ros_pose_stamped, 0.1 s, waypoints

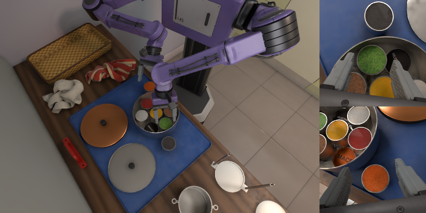R 405 -55 98, 60 17 -79, 27 -96 -1, 75. L 520 110 85, 31 27 -91, 65 -76 0, 63. Base. Camera 788 258 774, -39 -26 -88, -55 84 0
right_pose: {position: {x: 0.4048, y: -0.0554, z: 0.0982}, orientation: {x: -0.936, y: -0.128, z: -0.324, w: 0.048}}
right_gripper: {position: 0.0746}
left_pose: {position: {x: 0.5195, y: 0.1096, z: 0.0847}, orientation: {x: -0.916, y: -0.342, z: -0.196, w: 0.074}}
left_gripper: {position: 0.0628}
base: {forward: 0.0000, left: 0.0000, turn_left: 0.000}

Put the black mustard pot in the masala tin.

right_pose: {position: {x: 0.4050, y: -0.0547, z: 0.0984}, orientation: {x: -0.937, y: -0.131, z: -0.322, w: 0.048}}
left_pose: {position: {x: 0.5339, y: 0.1211, z: 0.1414}, orientation: {x: -0.915, y: -0.346, z: -0.195, w: 0.075}}
base: {forward: 0.0004, left: 0.0000, turn_left: 0.000}
